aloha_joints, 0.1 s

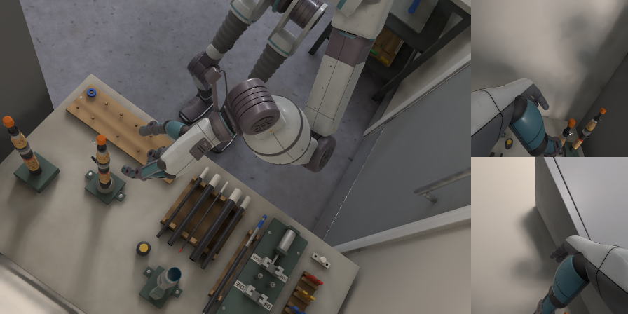R joints 90 62 -21 137 -121 78 -72, 585 -191 1483, 54 72 -43, 84 -48 25, 119, tips 21 -14 152, 30 130 154, 6 130 155. L joints 47 22 -11 130 29 -87 71, 687 105 1117, 30 -68 -67, -92 -38 -3, 45, tips 21 -13 152, 21 -103 153, 9 -54 93. Torso joints 486. Camera 930 294 1957, -41 -4 -91, -62 74 25
[0.826, 0.386, -0.194, 2.276, 0.506, -1.515, 1.238, 0.38, 0.021, -0.013, 0.152, 0.021, -0.103, 0.153, 0.009, -0.054, 0.093, 1.575, 1.077, -0.368, 2.398, -2.114, 1.363, -1.265, 1.00, 0.021, -0.014, 0.152, 0.030, 0.130, 0.154, 0.006, 0.130, 0.155, 0.486]

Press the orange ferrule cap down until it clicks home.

done
